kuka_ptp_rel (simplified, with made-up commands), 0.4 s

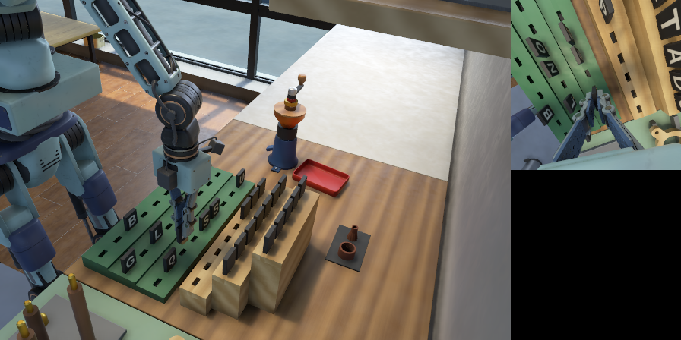R joints 27 46 23 106 -30 34 -67, 503 -76 98, 0 0 -100, 99 -16 0, 8. Torso joints 428. Base. Camera 868 -622 714, -30 76 -58, 91 42 7

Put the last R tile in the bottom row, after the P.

PTP_REL {A1 -9.43, A2 -5.96, A3 -8.05, A4 -3.33, A5 14.44, A6 5.32, A7 35.20}
GRIP(0.0)
